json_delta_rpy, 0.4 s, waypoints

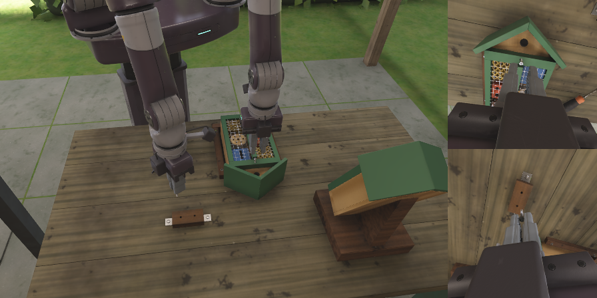R 445 -172 149, 1 0 -100, -99 -10 -1, 8. L 440 65 153, -1 0 -100, -40 -92 0, 17. Base. Camera 911 -325 763, -60 36 -71, 52 86 0

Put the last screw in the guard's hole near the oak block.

{"right": {"position": {"x": 0.7, "y": 0.2, "z": 4.7}, "rotation": {"roll": 0.0, "pitch": 0.2, "yaw": 0.0}, "grip": 0.07}, "left": {"position": {"x": 0.2, "y": 0.0, "z": 0.0}, "rotation": {"roll": 0.0, "pitch": -0.1, "yaw": 0.0}}}
